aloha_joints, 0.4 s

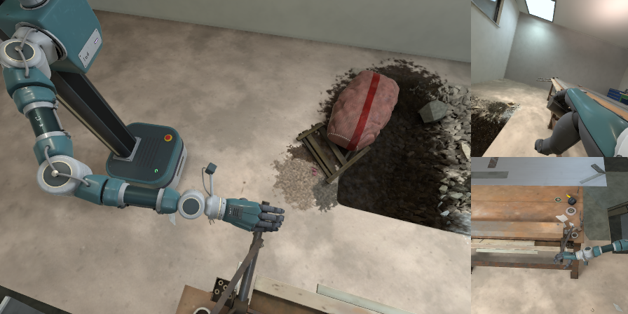R joints 61 53 -73 60 -165 1 -94, 770 -378 807, 62 28 -74, 79 -25 56, 72, tips 15 4 124, 21 90 125, 4 90 125, -12 91 122, -28 93 108. Torso joints 568. Camera 754 -577 1529, -14 43 -89, 98 19 -6
[1.071, 0.931, -1.269, 1.045, -2.883, 0.022, -1.632, 0.75, 0.015, 0.004, 0.124, 0.021, 0.090, 0.125, 0.004, 0.090, 0.125, -0.012, 0.091, 0.122, -0.028, 0.093, 0.108, 0.568]

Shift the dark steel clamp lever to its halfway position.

[1.073, 0.937, -1.270, 1.059, -2.882, 0.032, -1.631, 0.75, 0.015, 0.003, 0.124, 0.021, 0.090, 0.125, 0.004, 0.091, 0.125, -0.012, 0.091, 0.122, -0.028, 0.093, 0.108, 0.568]
